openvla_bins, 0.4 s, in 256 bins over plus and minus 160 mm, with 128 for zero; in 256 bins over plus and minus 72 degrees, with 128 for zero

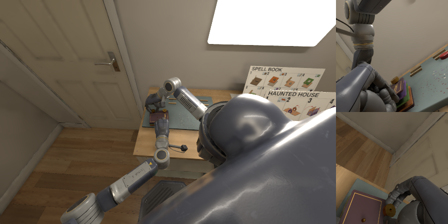R -92 -9 716, 0 62 79, -98 -16 13, 17, tips 14 31 124, 23 64 125, 6 64 125, -10 40 59, -21 40 54. L -16 68 678, -2 -8 100, 2 100 8, 0, tips 21 -44 80, 18 -47 124, 6 -43 74, -10 -40 66, -22 -39 60. Base. Head -41 52. Camera 627, 0 -62 -79

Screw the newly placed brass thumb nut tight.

127 128 128 128 176 189 7 128 129 128 128 128 128 128 128 128 128 129 126 128 129 127 128 128 128 128 128 128 1 128 128 128 128 128 128 128 128 128 128 128 128 128 128 128 128 128 128 128 128
